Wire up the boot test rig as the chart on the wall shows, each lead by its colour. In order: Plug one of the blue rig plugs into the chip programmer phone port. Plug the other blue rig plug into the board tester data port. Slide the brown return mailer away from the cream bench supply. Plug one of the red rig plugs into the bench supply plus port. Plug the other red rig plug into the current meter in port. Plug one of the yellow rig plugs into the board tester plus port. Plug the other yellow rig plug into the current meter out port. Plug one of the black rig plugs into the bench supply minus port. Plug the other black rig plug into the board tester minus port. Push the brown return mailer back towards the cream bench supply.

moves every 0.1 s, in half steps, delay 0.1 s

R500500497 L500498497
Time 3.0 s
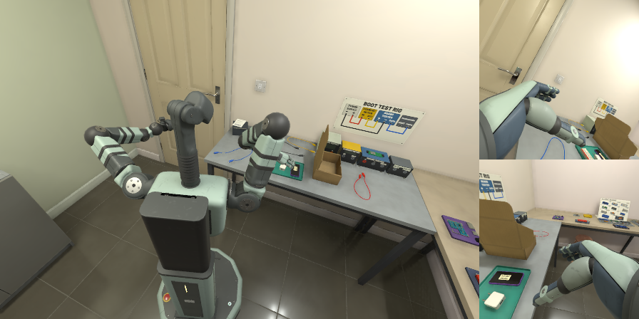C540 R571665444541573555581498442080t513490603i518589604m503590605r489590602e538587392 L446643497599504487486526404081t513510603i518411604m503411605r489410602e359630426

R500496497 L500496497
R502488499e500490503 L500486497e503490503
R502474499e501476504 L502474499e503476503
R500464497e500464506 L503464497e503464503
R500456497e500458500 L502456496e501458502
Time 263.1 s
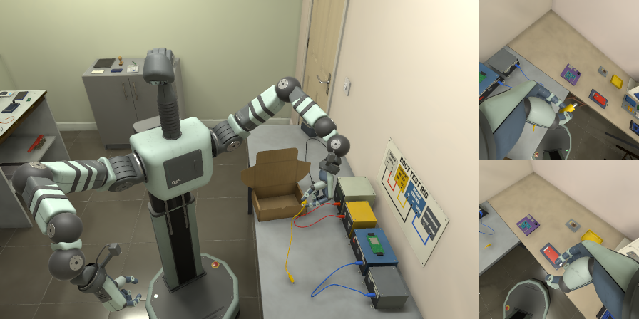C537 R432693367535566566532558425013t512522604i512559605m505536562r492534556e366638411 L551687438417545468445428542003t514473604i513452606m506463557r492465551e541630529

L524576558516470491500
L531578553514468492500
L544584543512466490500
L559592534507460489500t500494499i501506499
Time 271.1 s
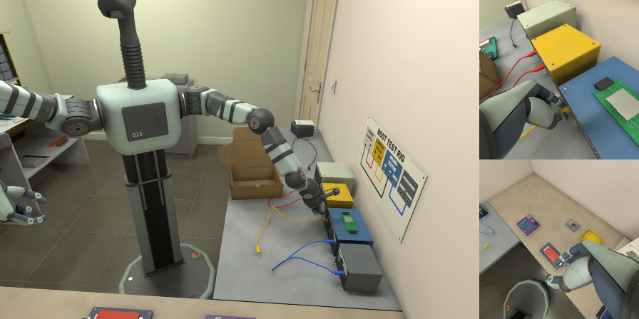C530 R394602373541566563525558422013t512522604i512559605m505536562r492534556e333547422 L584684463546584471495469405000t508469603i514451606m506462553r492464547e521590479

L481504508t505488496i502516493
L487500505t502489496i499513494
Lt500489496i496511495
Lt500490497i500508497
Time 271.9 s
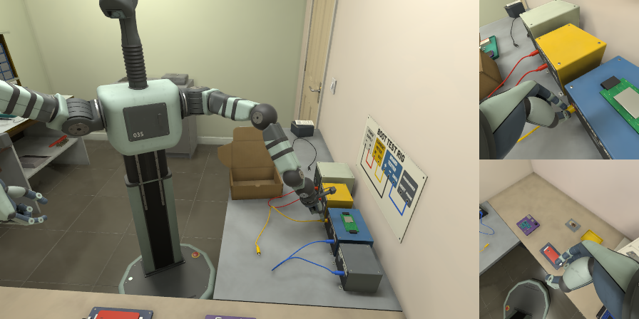C530 R394602373541566563525558422013t512522604i512559605m505536562r492534556e333547422 L583683464547583470494469405000t512469604i514455605m506463555r492465549e522588480

L507506497m500500502
hold
hold
L503502501500500500500
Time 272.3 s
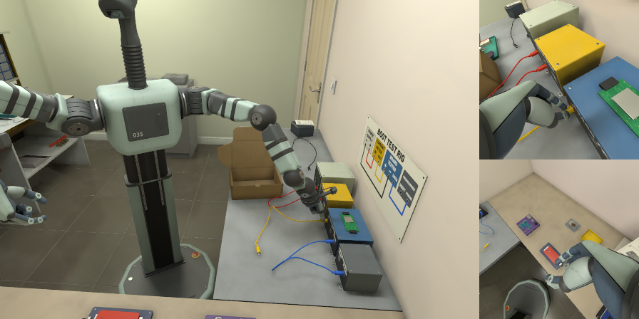C530 R394602373541566563525558422013t512522604i512559605m505536562r492534556e333547422 L583683464547583470494469405000t510469604i514455605m506463557r492465551e521589479

hold
hold
hold
hold
L501500502
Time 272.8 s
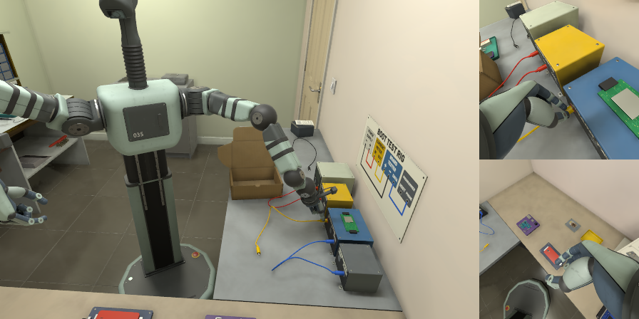C530 R394602373541566563525558422013t512522604i512559605m505536562r492534556e333547422 L583683464547583471494470405000t510468604i514455605m506463557r492465551e521588479

hold
hold
Li501505498m500500501r500500501
hold
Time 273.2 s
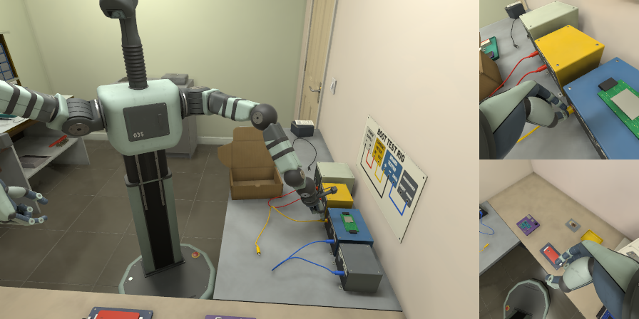C530 R394602373541566563525558422013t512522604i512559605m505536562r492534556e333547422 L583683464547583470494469405000t510467603i514455605m506463558r492466551e522588480

L499500503
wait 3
Lt500497499i501503499
Lt500499500i500501500
L501500502t500501500i500499500
hold
Lt500501500i500499500
Lt500502500i500498500
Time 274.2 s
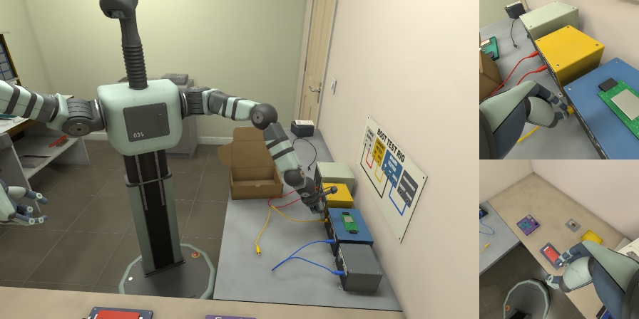C530 R394602373541566563525558422013t512522604i512559605m505536562r492534556e333547422 L583683464547583470494469405000t510468603i514455605m506463558r492465552e522587480

Lt500504500i499496500
Lt501510501i499489500m500500501r500500501
Lt502513501i499489500m500500502r500501502
Lt502510501i499492501r500501503
Lt501503501m500500502
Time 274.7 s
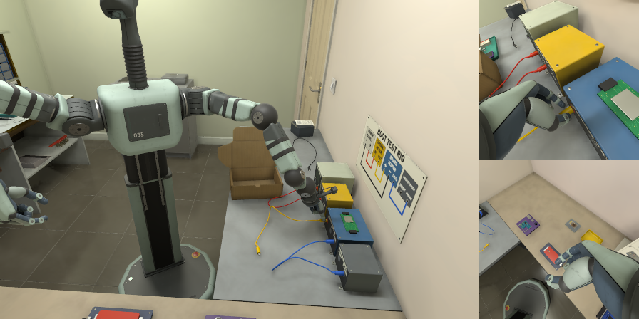C530 R394602373541566563525558422013t512522604i512559605m505536562r492534556e333547422 L584683464546583470494469405011t512478604i513445605m506463559r492466553e522587480

hold
Lm500500502r500500501
hold
L498498501
L497498499
L495494498498500501500
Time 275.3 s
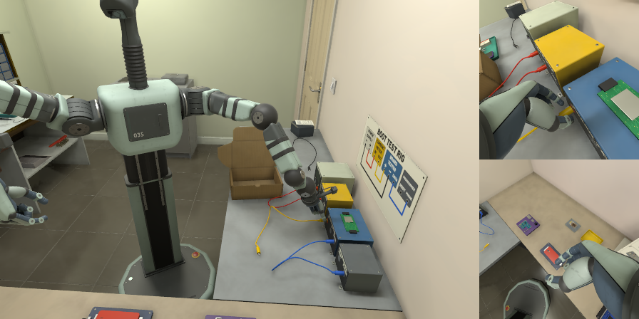C530 R394602373541566563525558422013t512522604i512559605m505536562r492534556e333547422 L583683464547583470494469405013t512479605i513443606m506463562r492466555e522587480

L487480499
L478466500500504500500
L467462498502510499500
L457468496504516498500
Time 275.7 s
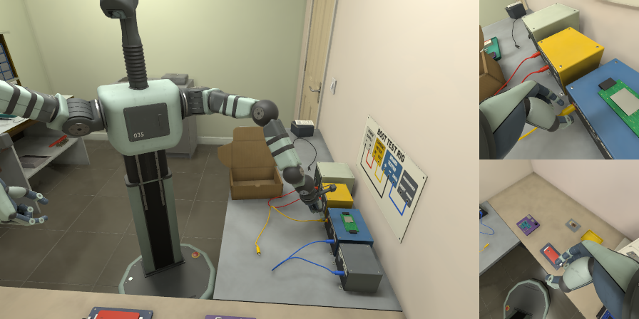C530 R394602373541566563525558422013t512522604i512559605m505536562r492534556e333547422 L580678463546583469492469405013t512479605i513443606m506463562r492466555e522580481

L451480490506524498500
L446492485506532498500
L443500482507534497500
L443502482507536497500
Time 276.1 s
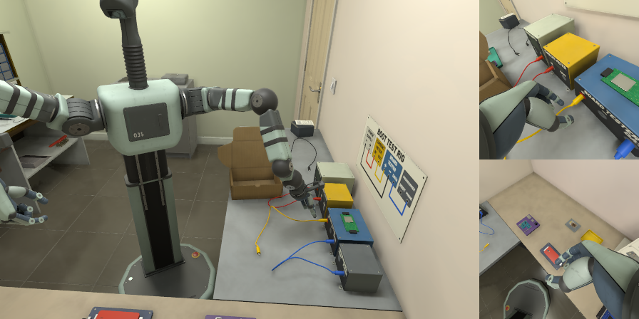C530 R394602373541566563525558422013t512522604i512559605m505536562r492534556e333547422 L570675460541584464474473407013t512479605i513443606m506463562r492466555e520573480

L443504482507536497500
L441504483506536498500
L441504483506536498500
L443504482507536495500
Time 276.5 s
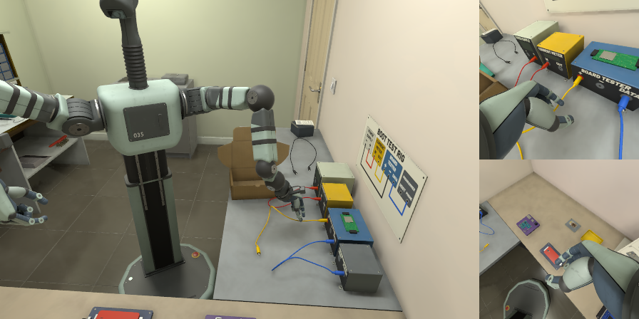C530 R394602373541566563525558422013t512522604i512559605m505536562r492534556e333547422 L558676456533585459451478416013t512479605i513443606m506463562r492466555e516570476

L443504482506538493500
L443504482504536494500
L443504482505536496500
L443504482505536496500
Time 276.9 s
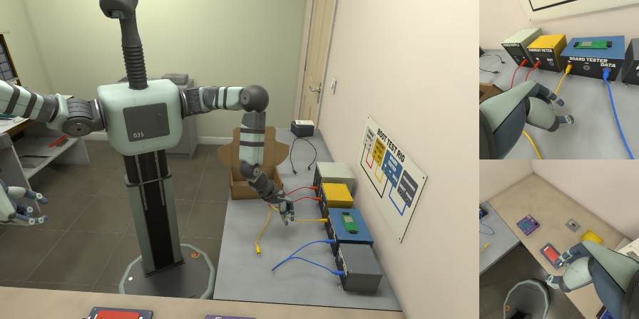C530 R394602373541566563525558422013t512522604i512559605m505536562r492534556e333547422 L545677451525586455429484431013t512479605i513443606m506463562r492466555e510570470

L441504483504536494500
L441504483503536492500
L443504482503536492500
L443504482501536493500
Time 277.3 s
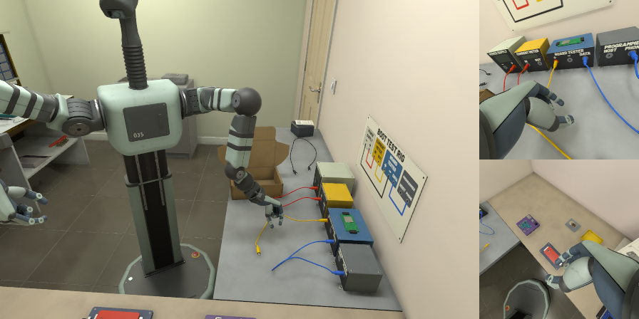C530 R394602373541566563525558422013t512522604i512559605m505536562r492534556e333547422 L533678447517586452413490452013t512479605i513443606m506463562r492466555e503571464

L446504483501536493500
L448508484501534493500
L455516486500528496500
L466524490500522496500
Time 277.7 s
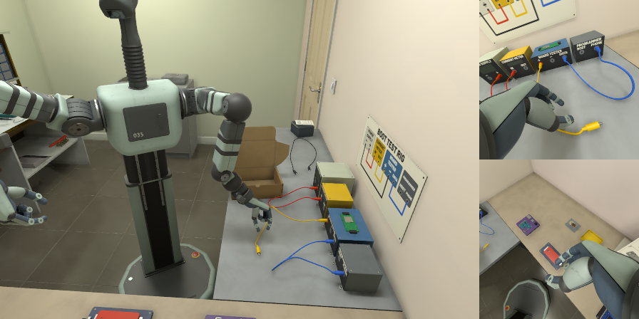C530 R394602373541566563525558422013t512522604i512559605m505536562r492534556e333547422 L522679443509586450403496475013t512479605i513443606m506463562r492466555e496575459

L481526495501514497500
L490528497
L496524502500502500500
L499516503
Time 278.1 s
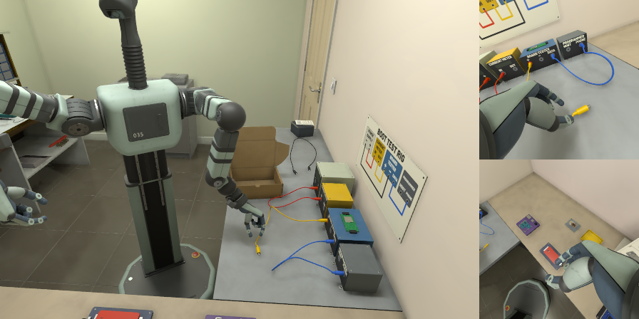C530 R394602373541566563525558422013t512522604i512559605m505536562r492534556e333547422 L517685441506587450401497484013t512479605i513443606m506463562r492466555e494581457

hold
hold
hold
hold
hold
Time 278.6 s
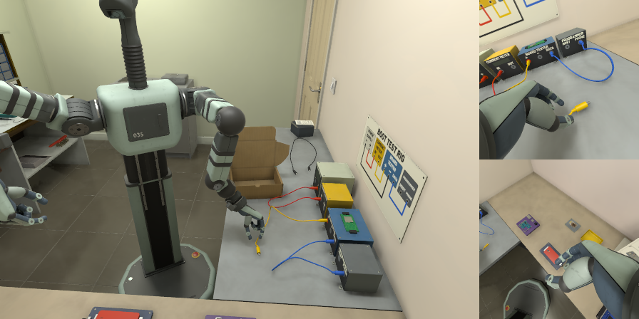C530 R394602373541566563525558422013t512522604i512559605m505536562r492534556e333547422 L517686441506587450401498484013t512479605i513443606m506463562r492466555e494582456

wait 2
L503500501
hold
L503498503
L502498504
hold
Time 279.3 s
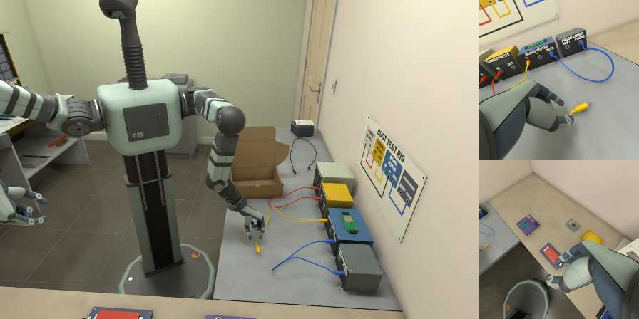C530 R394602373541566563525558422013t512522604i512559605m505536562r492534556e333547422 L518686441506587450401498484013t512479605i513443606m506463562r492466555e494582457

Lt500498500i500502500
L503502497500502500500
L506508487499506498500
L510516477499508498500
L511522469500510500500
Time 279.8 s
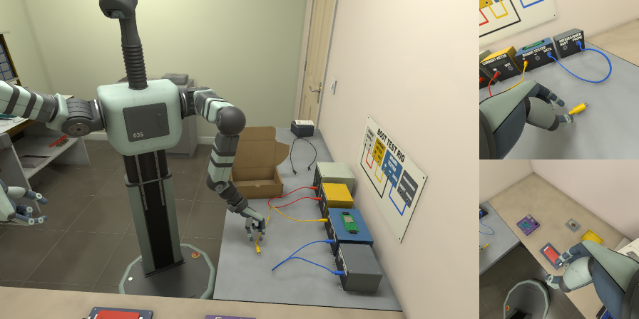C530 R394602373541566563525558422013t512522604i512559605m505536562r492534556e333547422 L519688438505586450401498487011t512477605i513444606m506463562r492466555e494583456

L508520473500508500500
L506516483
L502508495
L500502500
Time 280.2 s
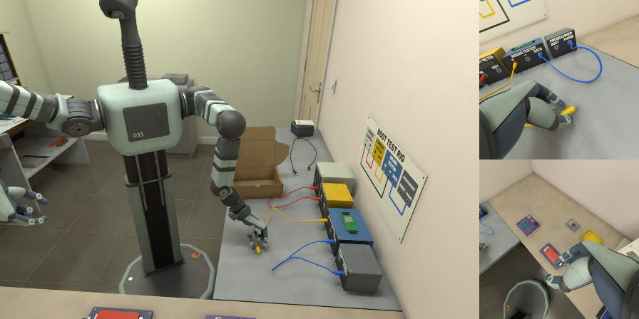C530 R394602372541566563525558422013t512522604i512559605m505536562r492534556e333547422 L520692434503587450400499491011t512477605i513444606m506463562r492466555e495586456

L499500503
hold
hold
L501502502
L503506501
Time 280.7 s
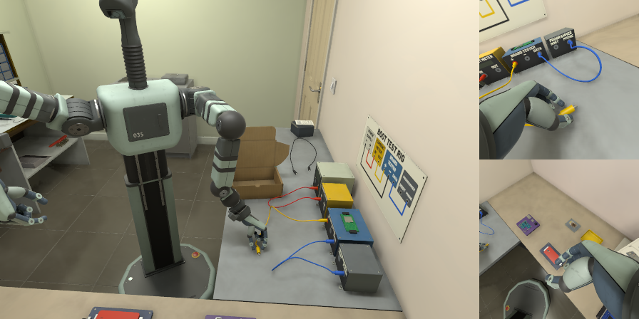C530 R394602373541566563525558422013t512522604i512559605m505536562r492534556e333547422 L520692434503586450400498491011t512477605i513444606m506463562r492466555e494586456

L501508502
L502508504
L502508504
L502508504
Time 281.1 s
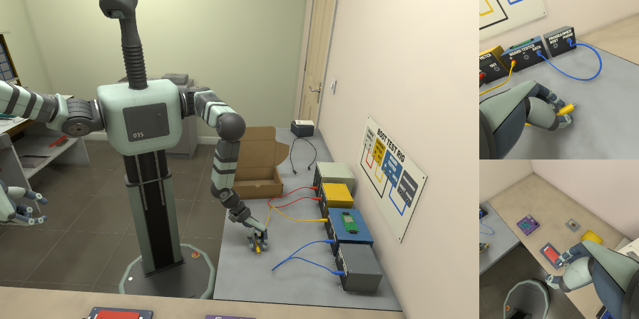C530 R394602373541566563525558422013t512522604i512559605m505536562r492534556e333547422 L520694434503586450400499491011t512477605i513445606m506463562r492466555e495587456

L499498503
hold
hold
L501500502
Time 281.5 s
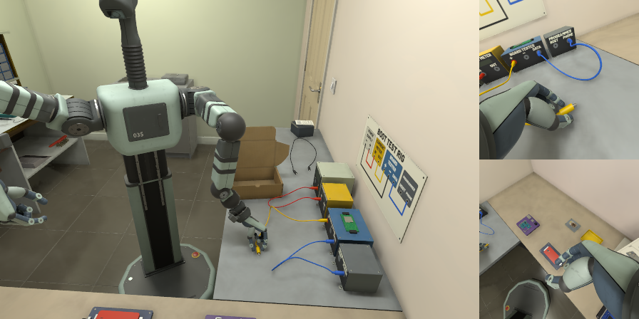C530 R394603372541566563525558422013t512522604i512559605m505536562r492534556e333547422 L520694433503587450400498491010t512477605i513445606m506463562r492466555e495587456

hold
hold
Lt500496500i500503500
Lt500494500i500506500
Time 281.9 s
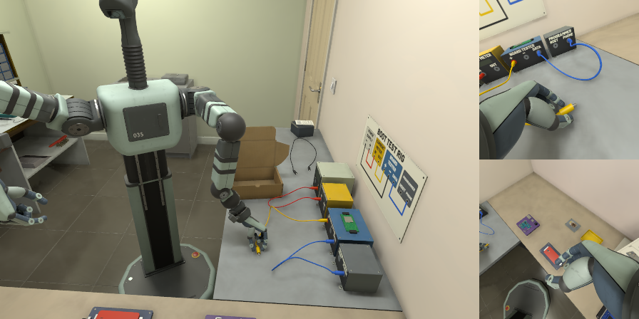C530 R394602373541566563525558422013t512522604i512559605m505536562r492534556e333547422 L520693434503586450400499491010t512476605i513445606m506463562r492466555e494587456

Lt500494500
Lt500494500i501507500
L502500504t500498499i500503499
L502502504t500494498i501506498m500500499r500500499
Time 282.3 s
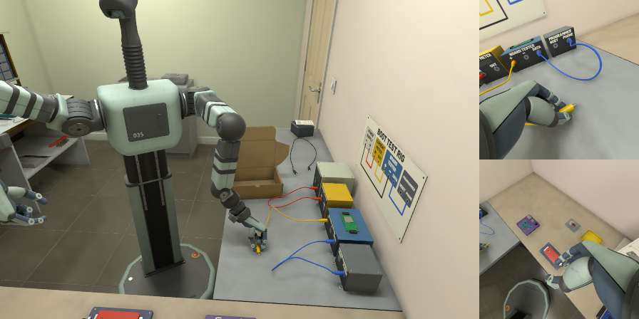C530 R394602373541566563525558422013t512522604i512559605m505536562r492534556e333547422 L520693434503586450400499491003t513472605i513450606m506463562r492466555e495587456

L501504502t500493497i501507497m500500497r500500498
L501504502t500493498i501506498r500500497
L501504502m500500497
Lt500492498i501507498m500500497r500500498
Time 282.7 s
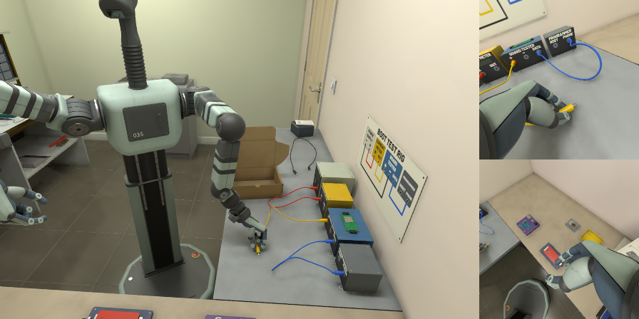C530 R394602373541566563525558422013t512522604i512559605m505536562r492534556e333547422 L520694434503586450400498491003t513472605i513451605m506463558r492466552e495588456

L501506502t500491498r500500498
Lt500490497i501508497m500500497r500500498
Lr500500498
Lm500500498r500499498
Li501508498m500500498
hold
Lr500499499
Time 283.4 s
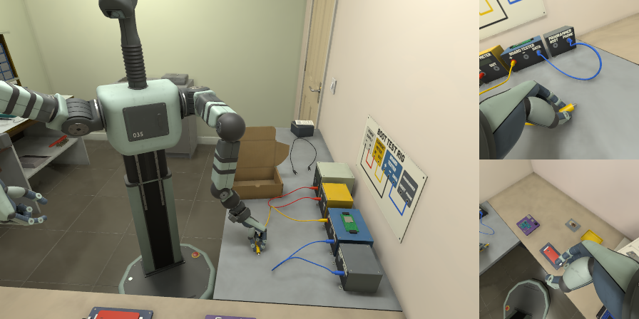C530 R394602373541566563525558422013t512522604i512559605m505536562r492534556e333547422 L520694434503586450400498491002t513472605i513451605m506463555r492466549e495588456

L501498502
L501494502
L503486503t500491498r500499499
L502472506t501494498i501505498
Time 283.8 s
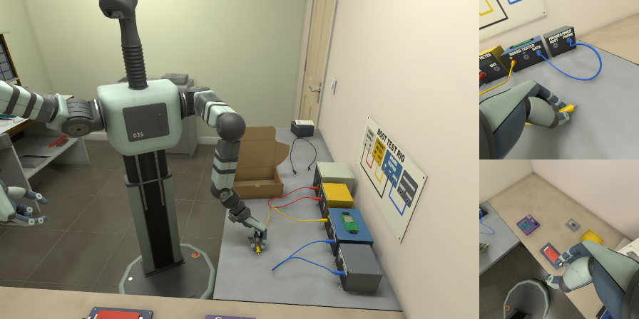C530 R394603372541566563525558422013t512522604i512559605m505536562r492534556e333547422 L520693433503587450400498491002t512472604i513451606m506463554r492465548e495586457

L501458508498496501500t501494499m500500501r500500501
L503454518498488501500m500500502r500501502
L507460527501478502500
L509468537501470502500m499500502r500501502
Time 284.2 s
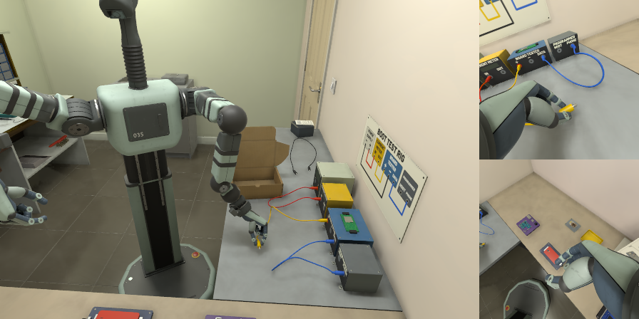C530 R394602373541566563525558422013t512522604i512559605m505536562r492534556e333547422 L521685436506586450401498485002t512472605i513450605m506463555r492465549e496579458

L512474545499466503500
L511480549499462503500
L511480549499460503500
L512480551499460503500
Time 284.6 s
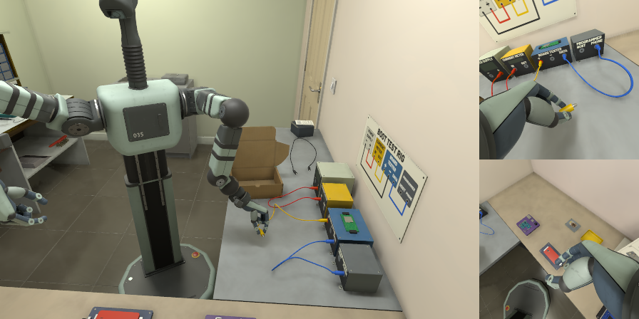C530 R394602373541566563525558422013t512522604i512559605m505536562r492534556e333547422 L523680445516586452408496461002t512471605i513450605m505463557r492465551e497576459

L514482550499460503500
L516484550499460503500
L520486548499462503500
L530492548497462503500
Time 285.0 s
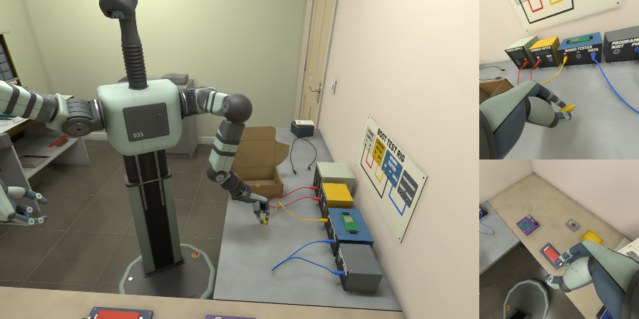C530 R394602373541566563525558422013t512522604i512559605m505536562r492534556e333547422 L527676455528586458423493436002t512471605i513450605m505463557r492465551e501573462

L541498548497462503500t502494498
L556506547498460501500
L564512547498460501500
L569514548498460501500
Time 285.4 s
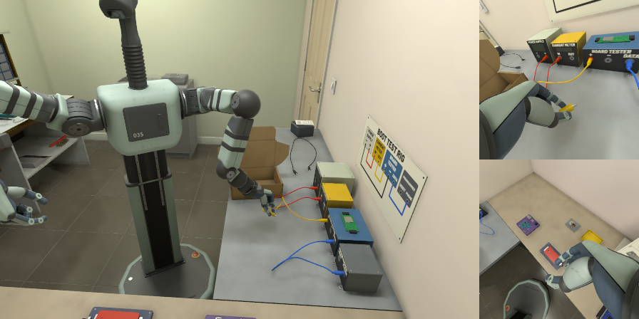C530 R394602373541566563525558422013t512522604i512559605m505536562r492534556e333547422 L536677465538586465444491417002t513471605i513450605m505463557r492465551e509573468

L571514547496462502500
L573516546496462502500
L570516545496462502500
L572516544498462501500
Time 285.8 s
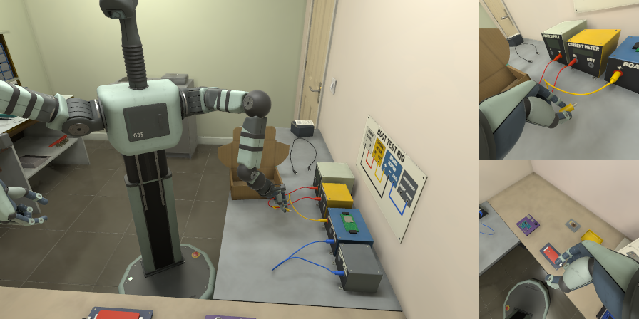C530 R394602373541566563525558422013t512522604i512559605m505536562r492534556e333547422 L551680474545586475470488405002t513471605i513450605m505463557r492465551e518576476

L570514539498466501500
L568514531498474501500
L567512522498482501500
L564510509
